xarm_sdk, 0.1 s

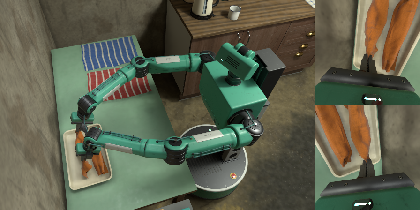R 876 -108 906, 40 2 -92, 92 0 40, 3. L 876 73 906, 40 -5 -92, -92 0 -40, 3. Base. Camera 721 729 2139, -20 -56 -80, -95 31 2
right.set_servo_cartesian([875.9, -108.2, 905.9, 156.4, -1.1, 90.4])
right.set_gripper_position(21)
left.set_servo_cartesian([875.8, 72.7, 905.9, -156.4, -2.6, -91.1])
left.set_gripper_position(20)
base.move(0.0, 0.0, 0.0)

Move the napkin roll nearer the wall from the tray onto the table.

right.set_servo_cartesian([871.2, -108.9, 925.6, 155.7, -1.2, 90.4])
right.set_gripper_position(9)
left.set_servo_cartesian([870.7, 73.3, 927.2, -155.7, -2.8, -91.2])
left.set_gripper_position(7)
base.move(-0.1, 0.1, 0.0)
